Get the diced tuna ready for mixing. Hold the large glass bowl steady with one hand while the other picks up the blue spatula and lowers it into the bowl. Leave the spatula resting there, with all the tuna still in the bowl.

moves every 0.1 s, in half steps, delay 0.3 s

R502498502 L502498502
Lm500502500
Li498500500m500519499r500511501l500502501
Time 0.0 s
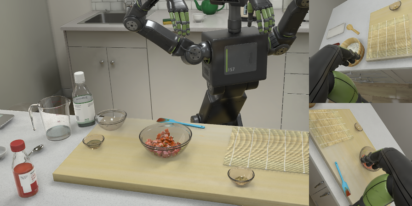C525 R516604649500600501523501403096t515488623i521606624m504606625r487607622l472604602e466602709 L589604643500600501477499597096t515512623i521394624m504394625r487393622l472396602e650584692

Li496500500m500544485r500542494l502524507
Li495500500m502555462r502563467l506554496
Lm502541456r503551448l507561468
Li498500500m502517469r502523457l505538455
Ll501511465
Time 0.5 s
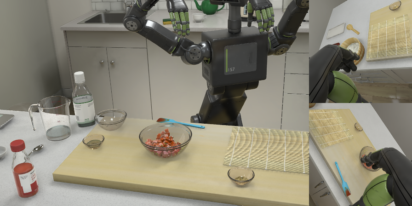C525 R516604649500600501523501403096t515488623i521606624m504606625r487607622l472604602e466603709 L589604643500600501477499597086t515512623i518395624m504428617r487423620l473411608e650584692

Lm500501494l500500486
Rt500501500i500499500m500499500r500499500l500499500 Lt500499500i500501500m500500496r500499495l500499494
R500502494500502498500t500512501i500488501m500488500r500488500l500491505 L500504498500502502500t500488501i500511501
R494506484500506494500t500511501i500486501l500492504 L494510494500504504500t500486501i500512501
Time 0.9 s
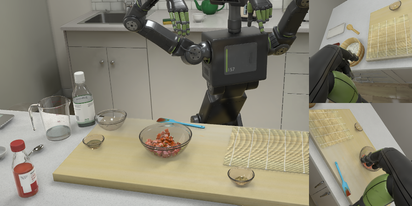C525 R516604649500600501523501403096t515488623i521606624m504606625r487607622l472604602e466603709 L589604643500600501477499597072t515512623i516395624m506456578r490460571l478462564e650584692

R483514467500514490500t500514501i500487501m500488500r500489500 L486516488500506508500t500485501i500515501
R472520449498520484500t500513500i500488500m500488500r500488500l501489503 L477524483500508510500t500487500i500514500
R466526437497524480500t500512500i500489500m500488500r500488500l500487502 L471534475502512514500t500487500i500513500
R462530431499528478500t500512500i500490500m500488500r500488500l500488501 L463542469502514516500t500487500i500512500
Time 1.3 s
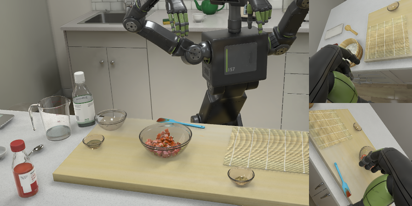C525 R515605646503600500520500402081t515499624i521593625m504595625r488596622l472596607e465603708 L588606642498600501479499598054t515500624i516406625m506456575r490460566l478461560e650585691

R462532429499528476500t500511500i500490500m500488500r500488500l500492499 L461546467501516518500t500488500i500512500
R462532429497528476500t500503500i500498500m500499500r500494500l500498499 L459548467501516518500t500490500i500511500
R462532431497530478500t501513498i500493499m500497499r500495500l500497500 L459548467503516520500t500492500i500505500
R462532431497530478500t500503500i500497500m500496500 L457550467503516520500t500498500i500503500e499538464
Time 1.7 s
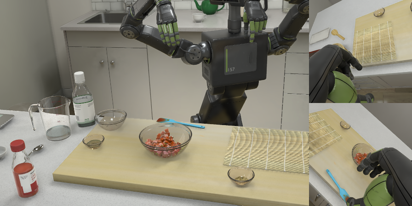C525 R508611632518598498501498400052t515514625i521580626m504581625r488581622l473580610e461609704 L580614636489599503488496599030t515485624i516423625m506456575r490460566l478461560e651589685

R462534431497530476500t500501500m500498500 L459550467501516520500i499500500
R462534431497528476500t500509498i500493499m500496499r500499500 L459550467501514518500t500496499i500506499m500500499r500500499l501500499
R462534431495528478500t500499500i500500499m500498500 L459550467501514518500t500499500i500501500r500501500
R464536431497530478500i500502500 L459552467501516518500t500494499i500506499m500500499r500500499
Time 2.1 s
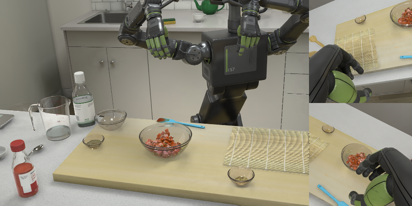C525 R500618616534593491479499402037t515522624i521573625m504575625r488575622l473577609e458616700 L570625628475597507501493600018t515476624i516430625m506456575r490460566l478461560e652598677

R464534433497530478500 L459552469503516518500t500501500i500499500m500500501r500500501
R466534433497528478500 L461552469503514518500t500501500m500500501r500499500
R466536433495528476500 L459552471501514518500
R466538433495530476500 L459552471501514518500i499499500e481552475
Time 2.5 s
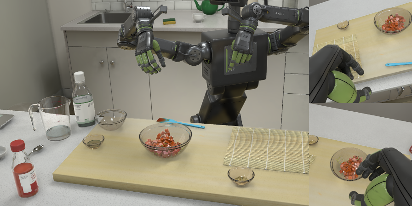C525 R493626600547586482459503409036t515522624i521573625m504573625r488574622l473576610e457621696 L560637621464593511513493599013t515473624i516434625m506456574r490460566l479461559e651608669

R466538433497530476500 L459554471501514518500e479540481
R466538433497528478500 L459554471500512516500e473538483
R468538433497528478500 L461556471500512516500e471548481
R470540433497530476500 L461558473500512516500
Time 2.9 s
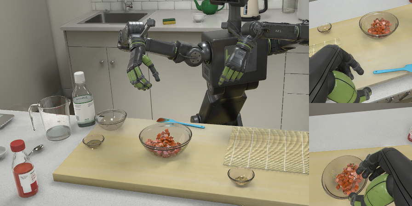C525 R485634584557576469442511420038t515521624i521574625m504573625r488574622l473576610e458622691 L550648614454587517525494597016t515475624i515432625m506456575r490459566l479461559e648620663

R472542433495530476500 L463558473500512514500
R474546433495528476500 L463558475500510514500
R476548433497528476500 L465558479500510512500
R478552433497528478500 L467558481500508510500
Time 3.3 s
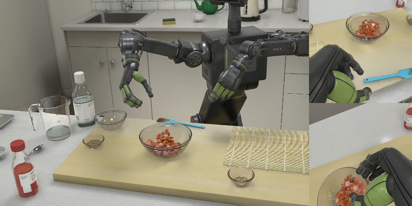C525 R478643568561566456429522433038t515521624i521574625m504573625r488574622l473576610e461620684 L541661607446581522534497594016t515475624i515432625m506456575r490459566l479461559e642630659

R484556438497526480500 L474554485500506508500
R492562446497524480500 L480546491500504506500
R501554462498518486500 L488534496
R507538482498510492500 L494522502500500502500
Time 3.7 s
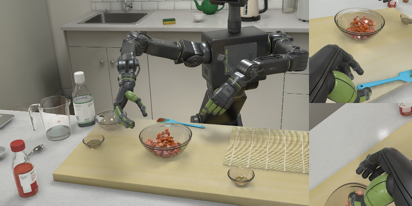C525 R472655553561554442421534449038t515521624i521574625m504573625r488574622l473576610e467620672 L533674602442577527541499591016t515475624i515432625m506456575r490459566l479461559e634644656

R510518498 L498510504
hold
L502498504
R502498504
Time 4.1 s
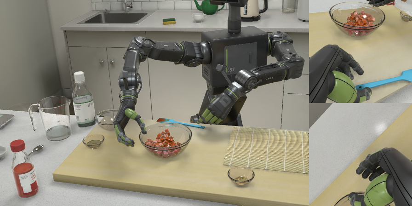C525 R472666545559548435420541457038t515521624i521574625m504573625r488574622l473576610e472623664 L530681601441575528542500591016t515475624i515432625m506456575r490459566l479461559e630651656

hold
hold
hold
R504494506
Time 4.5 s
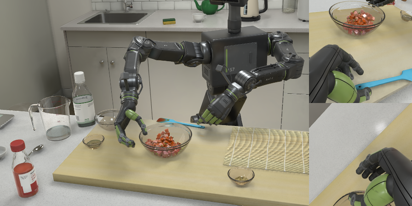C525 R472666545559548435419541457038t515521624i521574625m504573625r488574622l473576610e472624663 L530681601441575528542500591016t515475624i515432625m506456575r490459566l479461559e630651656

R504492508 L502494506
R504492508 L504494508
L504494506
hold
hold
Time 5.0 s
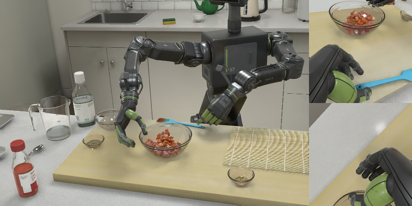C525 R472666545559548435419541457038t515521624i521574625m504573625r488574622l473576610e472623664 L530681601441575528542500591016t515475624i515432625m506456575r490459566l479461559e630651656

hold
R508510510t500504500i500495500m500495500r500495500l500496500 L500504504t500499500i500501500
R514526516 L498508504500502500500t501494499i501505499m500500498r500500498l500500499
R516530515t500504500i500495500m500495500r500494500l500496500 L496514504t500499500i500501500m500500499r500501500l500500501
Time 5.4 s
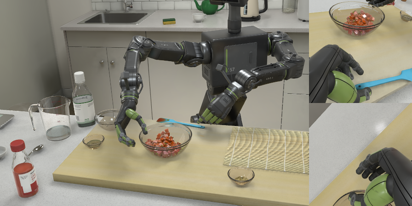C525 R472666545559548435419541457038t515521624i521574625m504573625r488574622l473576610e472623664 L530681601441575528542500591016t515475624i515432625m506456575r490459566l479461559e631651656

R514528514t500503500i500495500m500495500r500494500l500496500 L496518504500502500500t500495499i500504499m500500498r500500499l500500499
R512522512t500503500i500495500m500495500r500494500l500496500 L498518504t500501500i500499500m500500501r500500501l500500501
R510516510t500503500i500495500m500495500r500494500l500495500 L500512502500502500500t500496500i500503500m500500499r500500499l500500499
R508506508t500503500i500495500m500495500r500494500l500495500 L500508502t500495499i500505499m500500497r500500497l501500497
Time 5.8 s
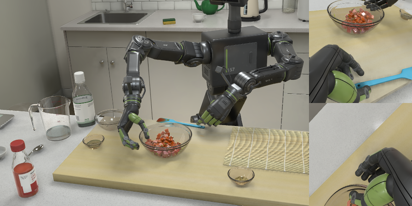C525 R474671547559548435419541457028t515525624i521568625m504568625r488568622l473572610e471623665 L530683601441575529543500590011t516472624i516435625m506456573r490460565l479461559e630652657

Rt500504500i500495500m500495500r500494500l500495500 L500506504t500494499l501500497
Ri500495500m500495500r500494500l500494500 L502506504t499503501i499497501m500500502r500500502l500500502
R502498504t499504500i500494500m500495500r500494500l500494500 L502506504i499495502m500501503r500500502l500500502e492502500
Rt499504500i500494500m500495500r500494500l500494500 L502504504m500500502r500500502e496500502
